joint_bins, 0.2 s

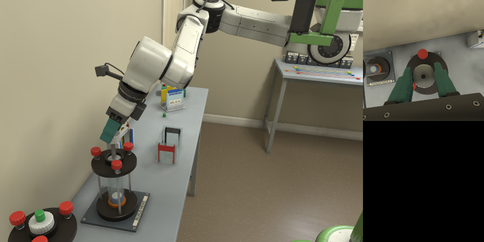R joints -1 101 -107 98 71 -75 -81, 857 387 262, 45 4 -89, 10 -100 0, 41. Torso joints 549. Base. Camera 546 929 619, 20 -86 -46, -97 -25 5

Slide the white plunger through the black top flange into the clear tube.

126 124 120 127 122 134 132 95 129 128 128 128
